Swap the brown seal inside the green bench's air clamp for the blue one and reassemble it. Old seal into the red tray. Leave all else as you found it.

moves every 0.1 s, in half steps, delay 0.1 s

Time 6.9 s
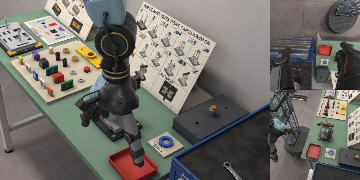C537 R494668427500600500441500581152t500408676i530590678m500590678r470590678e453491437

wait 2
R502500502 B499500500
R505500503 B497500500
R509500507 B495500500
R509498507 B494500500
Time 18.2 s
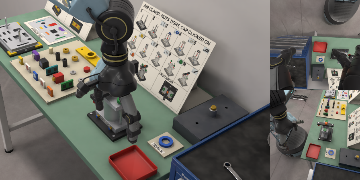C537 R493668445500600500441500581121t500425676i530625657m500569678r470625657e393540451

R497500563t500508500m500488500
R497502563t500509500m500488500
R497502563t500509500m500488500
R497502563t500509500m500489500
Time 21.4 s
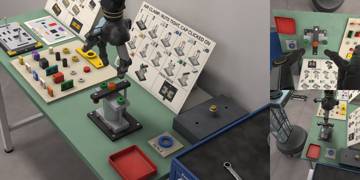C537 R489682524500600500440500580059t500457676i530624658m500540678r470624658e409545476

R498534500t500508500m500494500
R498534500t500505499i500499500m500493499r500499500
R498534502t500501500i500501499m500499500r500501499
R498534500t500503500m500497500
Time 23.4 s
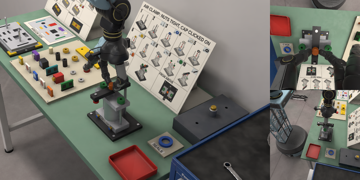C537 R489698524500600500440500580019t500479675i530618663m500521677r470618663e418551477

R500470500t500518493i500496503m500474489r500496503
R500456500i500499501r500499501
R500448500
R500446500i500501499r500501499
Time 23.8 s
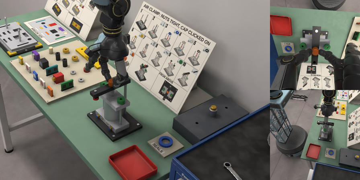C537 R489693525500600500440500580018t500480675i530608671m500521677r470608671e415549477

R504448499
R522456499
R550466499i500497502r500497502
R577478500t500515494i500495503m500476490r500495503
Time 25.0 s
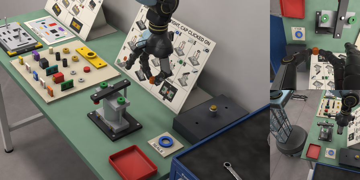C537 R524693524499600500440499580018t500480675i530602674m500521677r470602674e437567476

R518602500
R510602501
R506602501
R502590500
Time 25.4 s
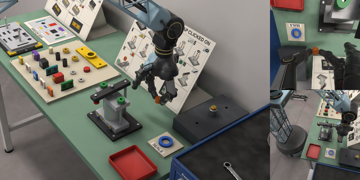C537 R529714524499600500440500580018t500480675i530600674m500521677r470600674e447579478

R498576500
R496552501
R498532500
R500514500t500514494i500498501m500476490r500498501
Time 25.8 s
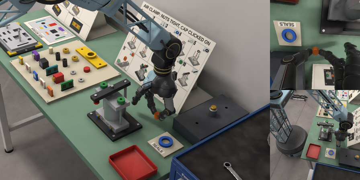C537 R530730524500600500440500580017t500480675i530600674m500521677r470600674e453587480

Rt500509497m500485495
R500500500t500506498m500489496
hold
R500502498i500499500m500488496r500499500
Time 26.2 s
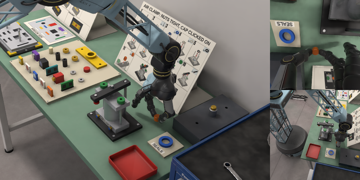C537 R530732524500600500440500580019t500480675i530599675m500522678r470599675e453588480

R500516498
R502530498
R502532500i500498501r500498501
R500522500
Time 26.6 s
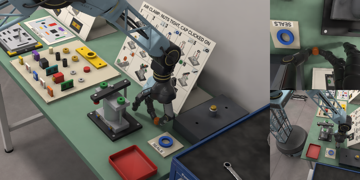C537 R530736524500600500440500580019t500479675i530598675m500522678r470598675e454590480

hold
Rt500508497i500498500m500486495r500498500
R500504502t500510497m500484494
Rt500511496i500499500m500481493r500499500
Rt500514494m500477490
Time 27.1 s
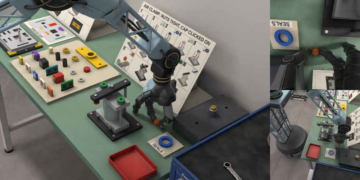C537 R530738524500600500440500580018t500480675i530594676m500521677r470594676e455591481

Rt500516494m500474489
R498502500t500513495m500479492
Rt500504499m500493498
Rt500499500m500501500
hold
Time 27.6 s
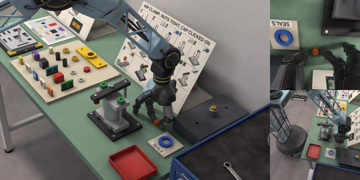C537 R530738524500600500440500580018t500480675i530595676m500521677r470595676e455591481

Rt500499500m500501500
Rt500498500
Rt500496500m500502500
Rt500495500m500503500
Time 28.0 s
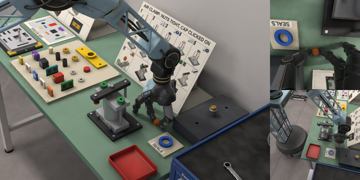C537 R530738524500600500440500580022t500478675i530595676m500524677r470595676e455591481

hold
Rt500496501m500503500
R500498500
R500488500
R500474502m500499500
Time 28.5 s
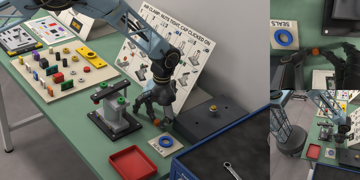C537 R530738524500600500440500580028t500475675i530595676m500526677r470595676e455591481

R500448502i500514493r500514493
R500428500t500499500i500517491r500517491
R500416498i500517490m500500501r500517490
R500416500i500516489r500516489
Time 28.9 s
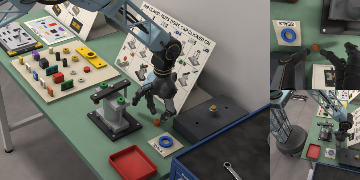C537 R530728524500600500440500580029t500473675i530605671m500526677r470605671e452586480

R500414502i500514490r500514490
R498414500t500497500i500510492m500501500r500510492
R486412498i500505496r500505496e466456485
R472414500i500502498r500502498
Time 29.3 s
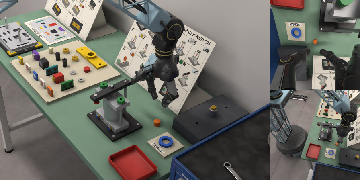C537 R530710524500600500440500580031t500472675i530623659m500526678r470623659e445576478

R447424499i500504496m500501500r500504496
R425438500i500503497r500503497
R409458496i500504497r500504497
R403472497
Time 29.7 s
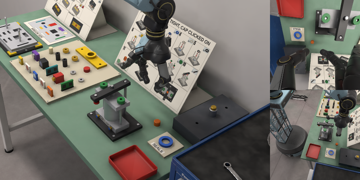C537 R520694524501600500440500580034t500470675i530622659m500527678r470622659e434564475

R399488498i500502498r500502498
R399498498
R407512497
R419522497
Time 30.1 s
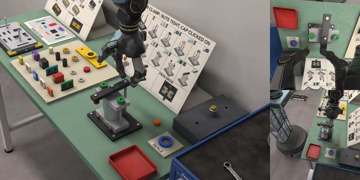C537 R499691523501600500440501580034t500470675i530625657m500527678r470625657e420552475

R445526499
R470522500
R490512499
hold
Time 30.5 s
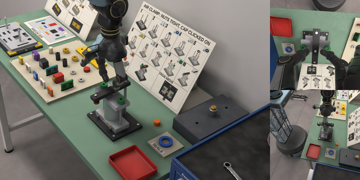C537 R487695523501600500440500580034t500470675i530625657m500527678r470625657e415549476

hold
hold
R500520500505500493500
R498536500508500487500
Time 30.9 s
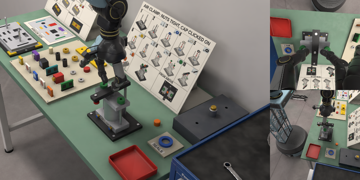C537 R487696523500600500440500580034t500470675i530625657m500527678r470625657e415549476

R496536499
R498522500503500495500t500501500m500498500
R500510500t500504500m500495500
Rt500508500
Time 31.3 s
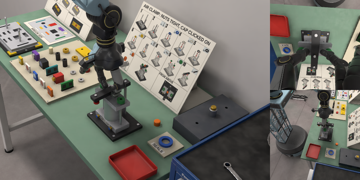C537 R487702523506600504440501580034t500470675i530625657m500527678r470625657e416550476

Rt500504500m500495500
Rt500504500m500495500
Rt500501500m500499500
Rt500508498i500497502m500488496r500497502
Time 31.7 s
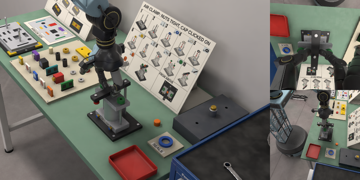C537 R487703523506600504440500580024t500475676i530625657m500522678r470625657e416550475

Rt500516494i500493506m500475489r500493506
Rt500523490i500493506m500465482r500493506
R500490500i500492506m500466483r500492506
R500476500t500522491i500492506r500492506
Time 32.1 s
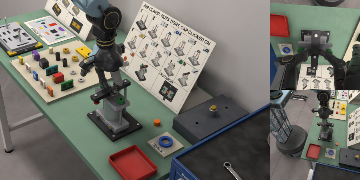C537 R487703523506600504440500580019t500478675i530618662m500520677r470618662e416550475

R498454500i500492506m500466483r500492506
R496438503500502500500i500492505r500492505
R483428508498514502500i500492505r500492505
R464432519499530504500i500492505r500492505
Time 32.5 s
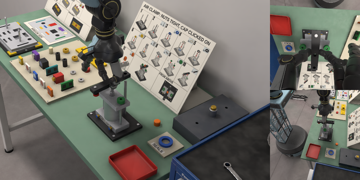C537 R486693523507600504442501581019t500478675i530608669m500520677r470608669e411546475

R440452532497550506500i500492505r500492505
R421474541497568508500i500492504r500492504
R415504544497578510500i500496502r500496502
R415526542498580512500i500497501r500497501
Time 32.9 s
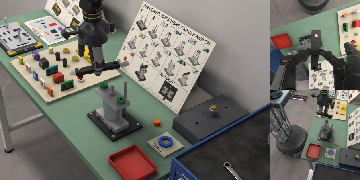C537 R473684530503600501478500598019t500478675i530599675m500520677r470599675e399539481

R423552539500582512500i500497501r500497501
R432572534502586512500
R445588526506588511500
R460598520508588511500
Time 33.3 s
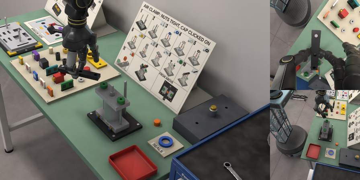C537 R457696538495600501538501593019t500478675i530595676m500520677r470595676e398540490

R473604512507576509500
R483608506507560507500
R492598503505538503500
R498582498
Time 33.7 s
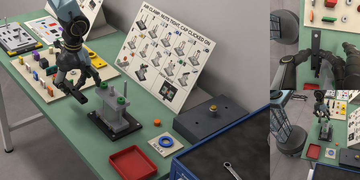C537 R452719541492599509578501562019t500478675i530595676m500520677r470595676e412548497

R500560498
R498540500
R500520500
hold
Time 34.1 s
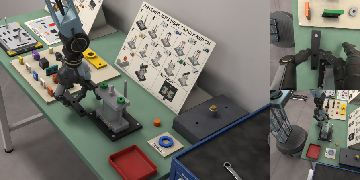C537 R452730541492599510580501560019t500478675i530595676m500520677r470595676e422556501

hold
hold
hold
R500516500502502500500
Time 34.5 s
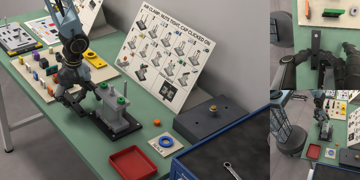C537 R452731540492599510580500560019t500478675i530595676m500520677r470595676e423556501

R498530498504502499500
R500532498
R500520500
R498508500
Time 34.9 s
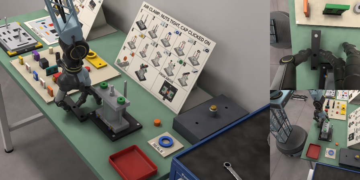C537 R452736540493599511581499559019t500478675i530595676m500520677r470595676e427560501

R498502500
hold
R500502500
hold
R500504500
R500506500
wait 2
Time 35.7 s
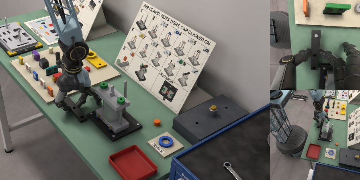C537 R452736540493599512581499559021t500477675i530595676m500521678r470594676e428560502

R500504500
R500502500t500516494m500474489r500499500
Rt500506498m500491497r500499500
Rt500499500m500500501r500501500
Rm500501500r500501500
Rt500499500
Rt500499500m500500499
Rt500497500m500502500
Rt500496500m500503500
hold
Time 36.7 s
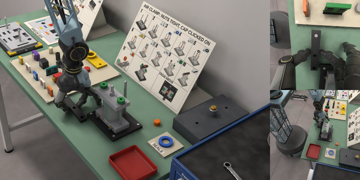C537 R452737540493599511581499559026t500474675i530595676m500524678r470596676e428560502

Ri500511494m500503500r500511494
R500496500i500519489r500517491
R500478500t500499500i500520488r500517490
R498454500t500499501i500518488r500516489
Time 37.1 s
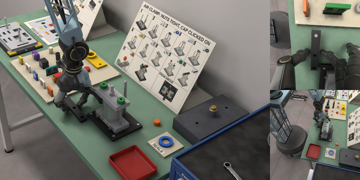C537 R452736540493599511581499559032t500472675i530608669m500527678r470608670e428560502

R498424500i500511492r500513490
R500402500500502500500i500508494r500510492
R504392497498510500500r500506495e416438463
R505388495498522500500i500502498e409440470
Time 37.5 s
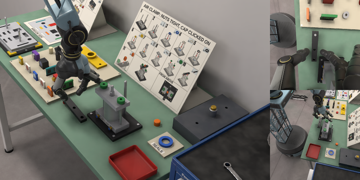C537 R452719540493599512581499558033t500471676i530623658m500527678r470622659e417551497

R513388492496538501500i500501499
R522388487494550499500i500502498
R539394478494556499500i500504497
R558404468494556501500
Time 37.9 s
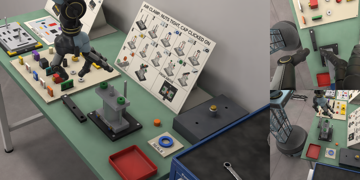C537 R455696538498599510595499533033t500471676i530622659m500527678r470625657e396539493

R577428455492556501500i500502498
R592454449492558501500
R602484446492558501500
R603508441492556501500
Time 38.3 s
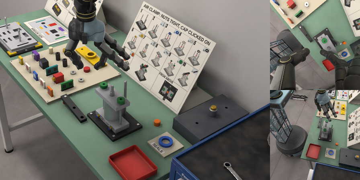C537 R471683529501600506600500492033t500471676i530625657m500527678r470625657e390536493

R601532442492554503500
R592546447492552501500
R575558457494538501500
R554558470496520499500
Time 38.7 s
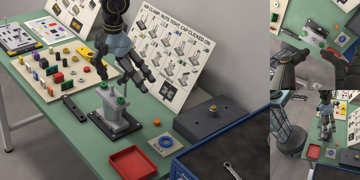C537 R491689517500600501589501455033t500471676i530625657m500527678r470625657e404543496

R530552484498508498500
R509542495500502498500
R500524500
hold
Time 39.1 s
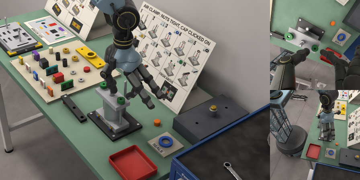C537 R497699514499600500587501450033t500471676i530625657m500527678r470625657e415550498

hold
R498516498
R500530498
R500532498e518512496
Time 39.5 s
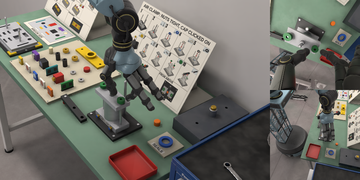C537 R496702514500600500587500450033t500471676i530625657m500527678r470625657e416550498

R500520500
hold
R500502500
Rt500502500m500499500
